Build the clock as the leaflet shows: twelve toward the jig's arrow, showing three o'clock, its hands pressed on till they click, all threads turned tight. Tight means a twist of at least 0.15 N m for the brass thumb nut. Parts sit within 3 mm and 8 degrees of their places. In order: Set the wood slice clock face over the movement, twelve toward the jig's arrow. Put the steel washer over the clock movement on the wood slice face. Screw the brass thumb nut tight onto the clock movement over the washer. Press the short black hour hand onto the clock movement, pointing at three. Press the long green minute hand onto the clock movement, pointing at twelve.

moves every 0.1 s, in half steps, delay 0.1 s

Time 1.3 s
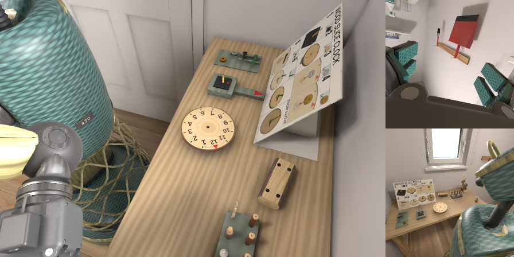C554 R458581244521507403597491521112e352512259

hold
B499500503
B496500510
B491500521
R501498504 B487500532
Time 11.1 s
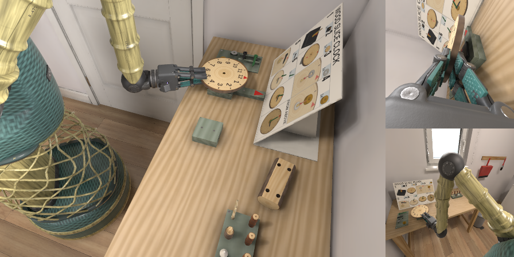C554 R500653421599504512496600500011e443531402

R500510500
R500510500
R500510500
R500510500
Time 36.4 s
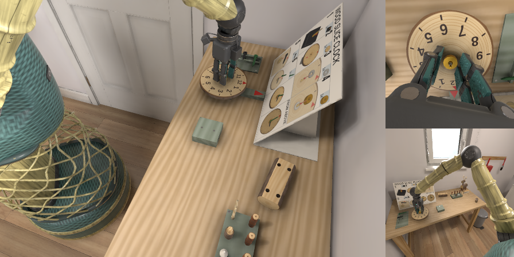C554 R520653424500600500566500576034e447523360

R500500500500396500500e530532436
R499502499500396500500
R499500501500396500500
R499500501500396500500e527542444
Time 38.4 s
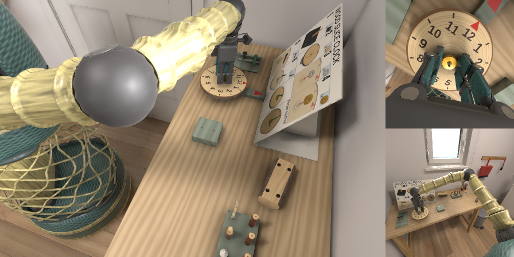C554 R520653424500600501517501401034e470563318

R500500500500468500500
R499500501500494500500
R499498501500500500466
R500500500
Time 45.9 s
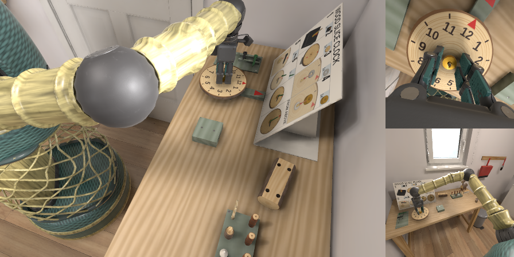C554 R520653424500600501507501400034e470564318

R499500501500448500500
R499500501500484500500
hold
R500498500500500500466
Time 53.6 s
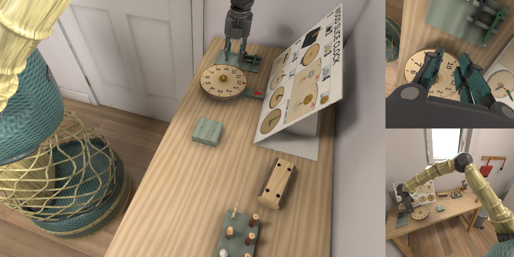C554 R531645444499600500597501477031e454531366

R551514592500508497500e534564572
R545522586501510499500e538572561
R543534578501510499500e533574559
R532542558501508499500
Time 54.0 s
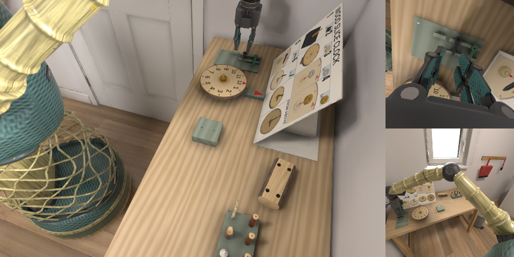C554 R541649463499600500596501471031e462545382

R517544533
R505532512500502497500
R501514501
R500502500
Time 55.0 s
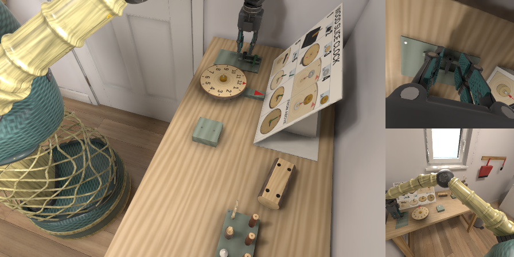C554 R544658469500600500595500468031e466555390

R500518500
R500508500
hold
hold
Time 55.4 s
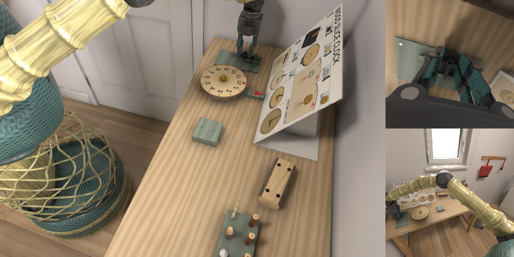C554 R545662470500600500595500469031e467557391

R500500500500500500469
hold
hold
hold
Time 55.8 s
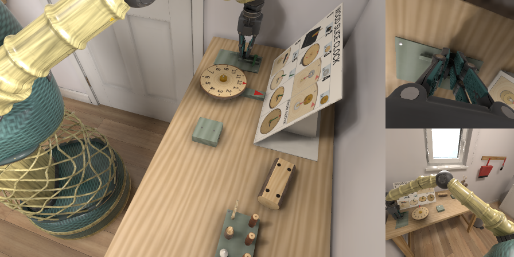C554 R545662470500600500595500469011e467557391

R500496500
R499478499
R496454496
R488432481
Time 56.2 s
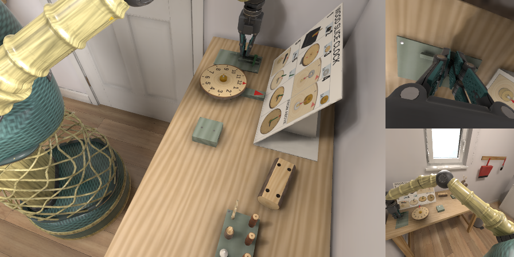C554 R545660469500600500595500469011e466556390

R477428461500498500500
R465446439
R456474423500498503500
R453492415500498503500e476444427
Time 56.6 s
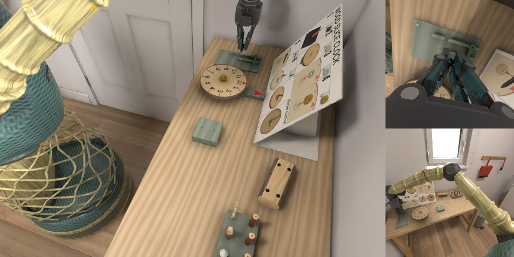C554 R539646459501600500595499470011e462545381

R453500412
R452500413
R452500413499498501500
R453502415
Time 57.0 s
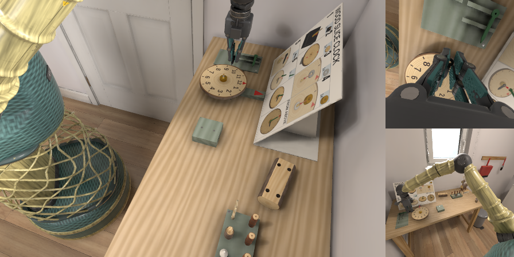C554 R529646441500600501596500471011e456533365

R456502421499498501500
R464500438
R475500458
R489500480
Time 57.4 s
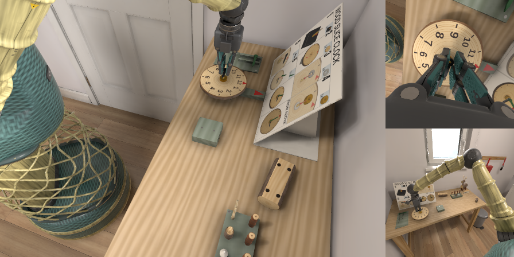C554 R521646425500600500596500472011e451526351

hold
R500500500
hold
hold
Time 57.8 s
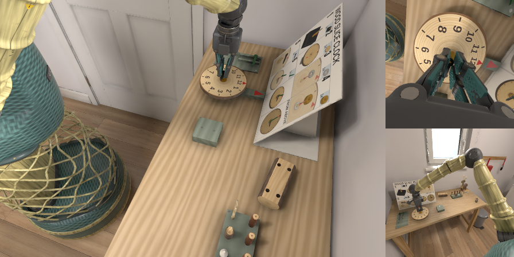C554 R520646424500600500596500472011e450525349

hold
R501500501500496500500
R501502501
R500504500500496500500
R500506500
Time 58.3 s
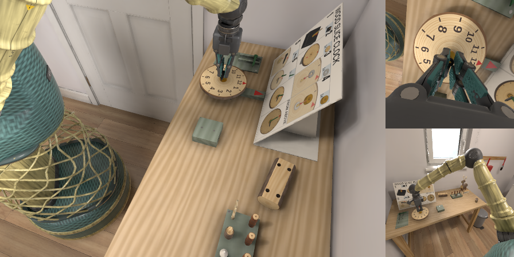C554 R520646424500600500596500473011e450526349

R500508500
R500512500
R500514500
R499512501
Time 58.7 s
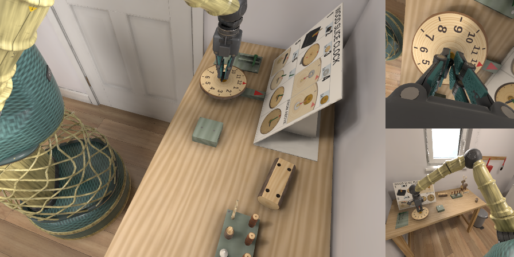C554 R520648424500600500597500474011e451526349

R499506501
hold
hold
R500500500
R500504500
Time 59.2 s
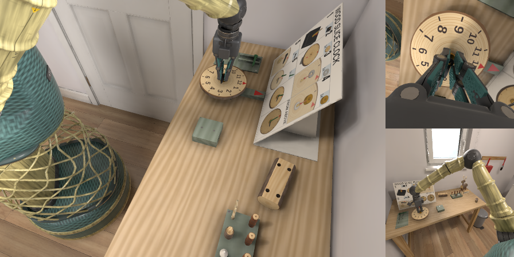C554 R520650424500600500597500474011e451527349

R500508500
R500508500
R500512500
R500516500
R500520500
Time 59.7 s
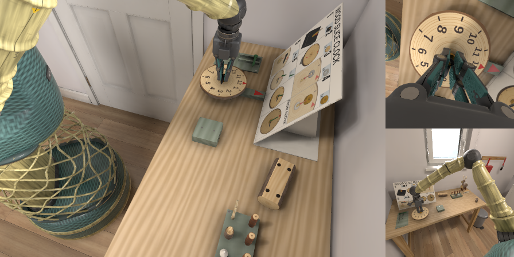C554 R520650424500600500597500474011e452527349

R500522500
R501502501
hold
R500500500
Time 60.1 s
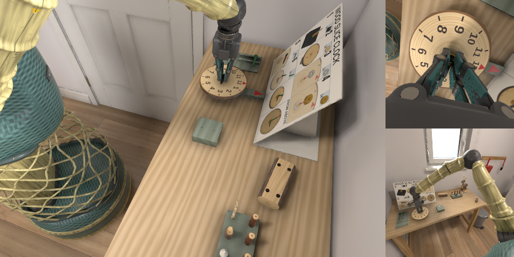C554 R520651424500600500597500475011e452528349

hold
hold
hold
R500500500500500500515
hold
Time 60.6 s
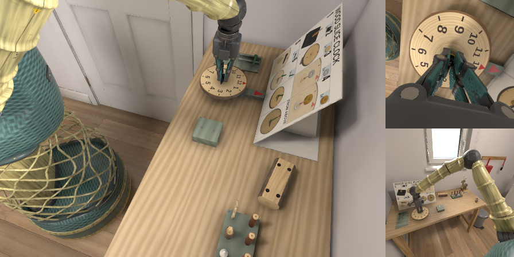C554 R520651424500600500597500475011e452528349

hold
hold
R499498501
R499480501500502500500
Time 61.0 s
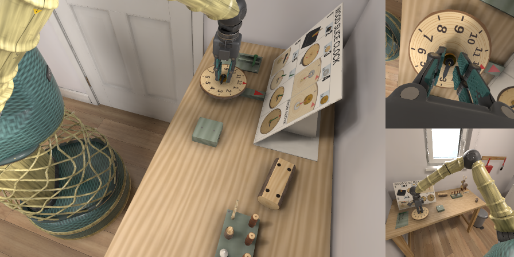C554 R520651424500600500597500475026e452528349

R503456503500502500506
R522458526500502500500
R546478555500502500500
R565502576500504500500
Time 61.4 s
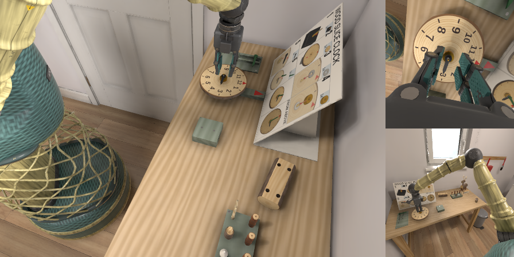C554 R521645424500600500596500473032e451526350

R568512579
R565512579
R565512579500504497500
R568514579
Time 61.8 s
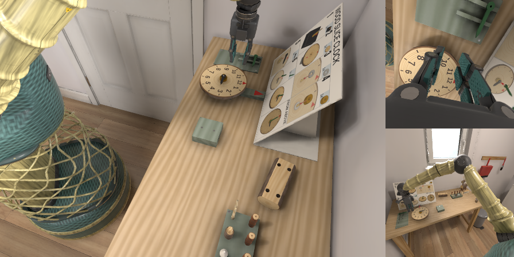C554 R536645442499600500596501472032e459537365

R568516579501502499500
R563524573501502499500
R554536564
R537542545500502497500
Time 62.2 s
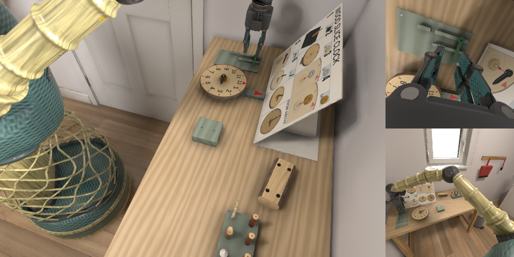C554 R550649458499600500595501469032e466552381

R518544522
R505528506
R500512500
hold
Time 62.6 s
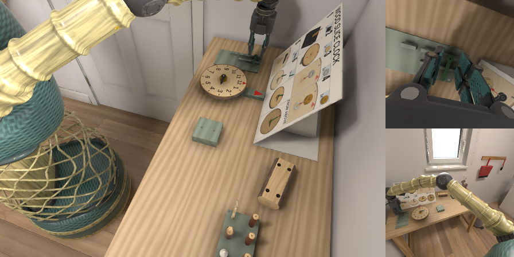C554 R555657464500600500595500468032e469562388

hold
R501508499
R501520499
R501522501
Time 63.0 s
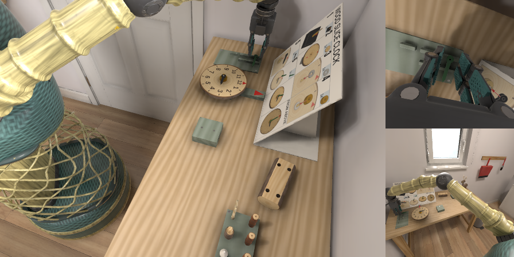C554 R555657464500600500595500468032e470562388

R501516501500500500468
R500508500
hold
hold
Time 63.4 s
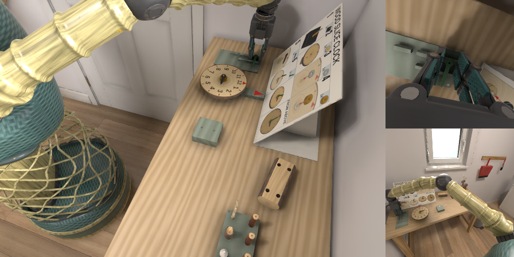C554 R555661465500600500595500468027e470564389

hold
hold
R499496499500498500500
R499474499500492500500
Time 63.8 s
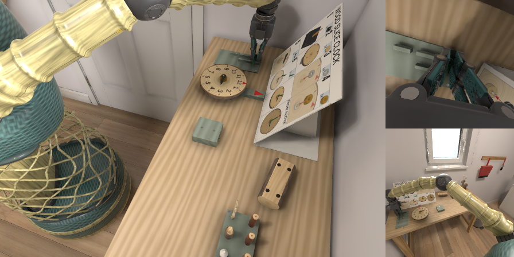C554 R555662464500600500595500469011e470564389

R494450497500482500500
R484432485500464500500e499470455
R473428471499450501500
R462448453500442503500
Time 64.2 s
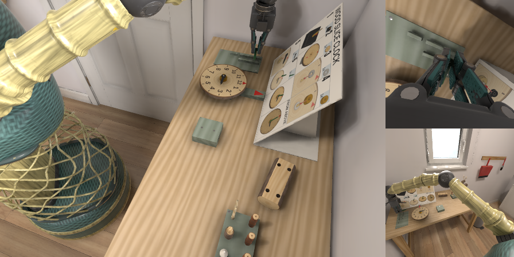C554 R553651462501600500599499488011e470559384

R451476445500436503500
R447494440500434503500
R447500437501436501500
R444500437500436500500
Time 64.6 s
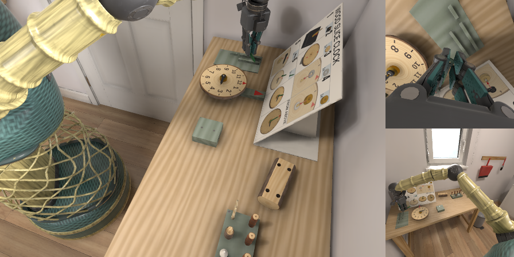C554 R543646450500600500594500534011e468550366

R444500437499436501500
R445500439499436501500
R444504437500436503500
R446502436500436503500
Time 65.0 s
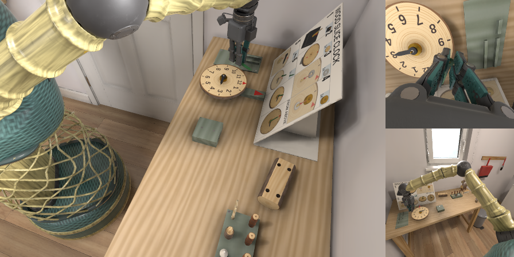C554 R531646436501600500567499574011e466546347

R448500442499440501500
R461500455499454501500
R471500469499468501500
R485502484499482501500
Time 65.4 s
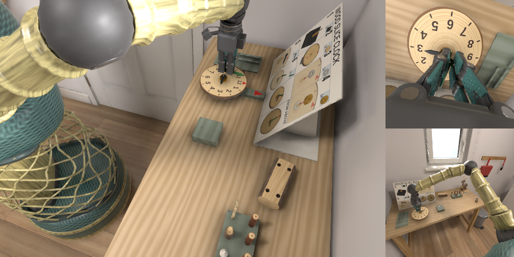C554 R521646425500600500533499594011e463546329

hold
hold
hold
R500500500500496500500
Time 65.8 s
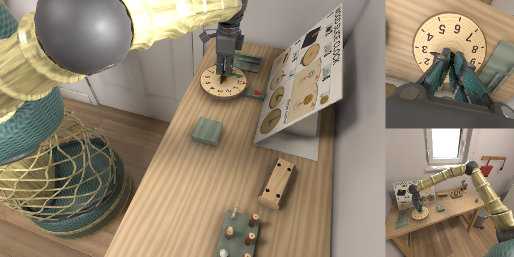C554 R520646424500600500528500596011e463546327

R500502500500492500500
R499504501
R499506501
R500508500
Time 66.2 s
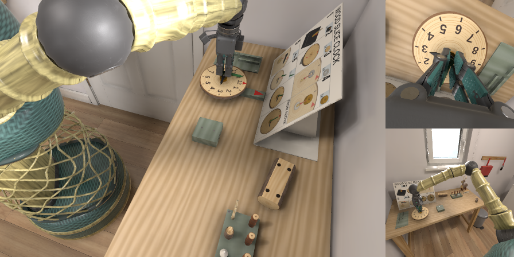C554 R520647424500600500525500597011e463547327

R500508500
hold
hold
R500500500
R500500500
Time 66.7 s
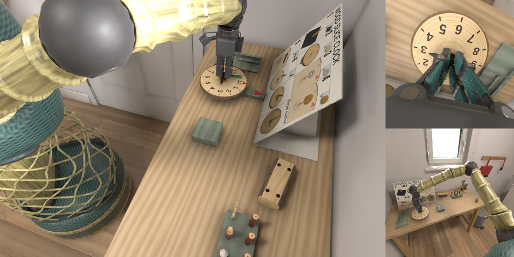C554 R520648424500600500525500597011e463547327

hold
hold
R500500500
R500506500
R500508500
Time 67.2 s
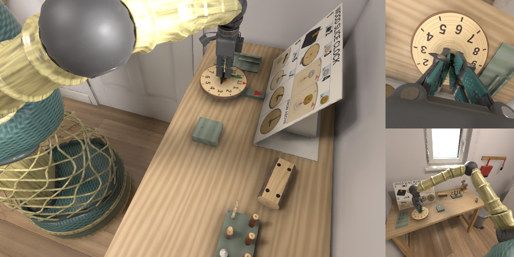C554 R520648424500600500525500597011e463547327

R499510501
R499514501
R500518500
R500520500
